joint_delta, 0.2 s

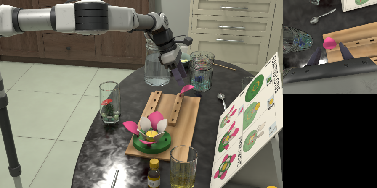R joints -13 97 -111 80 -106 66 -94, 713 480 96, 42 11 -90, 25 -97 0, 59. Torso joints 637. Camera 1177 -743 742, -40 78 -48, 89 46 0

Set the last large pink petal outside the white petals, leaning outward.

R501500500501500500500500
